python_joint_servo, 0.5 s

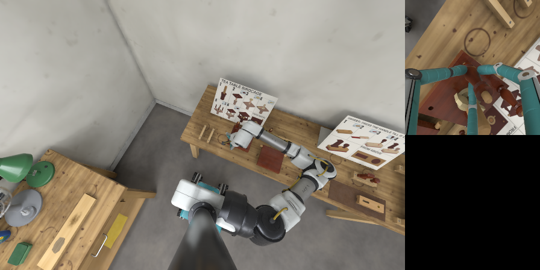R joints 69 39 -86 119 -125 79 -107, 440 -26 950, 30 14 -95, 94 12 31, 20, tips 0 -16 199, 13 8 199, -15 9 199. Torso joints 484. Base. Camera 29 14 1983, 33 14 -93, 38 -93 0
arm.servo_j([1.200, 0.675, -1.506, 2.073, -2.184, 1.375, -1.868])
arm.gripper.move(0.020)
arm.move_thumb(0.000, -0.016, 0.199)
arm.move_index(0.013, 0.008, 0.199)
arm.move_middle(-0.015, 0.009, 0.199)
torso.move(0.484)
base.move(0.000, 0.000, 0.000)

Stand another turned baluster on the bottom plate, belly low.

arm.servo_j([1.183, 0.672, -1.517, 2.059, -2.206, 1.358, -1.869])
arm.gripper.move(0.005)
arm.move_thumb(0.000, 0.002, 0.192)
arm.move_index(-0.009, -0.007, 0.189)
arm.move_middle(0.008, -0.006, 0.188)
